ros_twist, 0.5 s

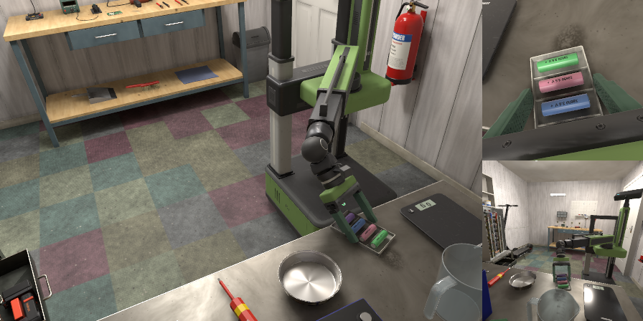R 704 -421 739, 65 23 -73, 34 -94 0, 89. Camera 1243 -987 1502, -76 31 -58, 42 91 -6

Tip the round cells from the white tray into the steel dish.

twist: {linear: {x: 0.000, y: 0.000, z: 0.005}, angular: {x: 0.00, y: 0.00, z: 0.00}}
gripper: {position: 0.084}
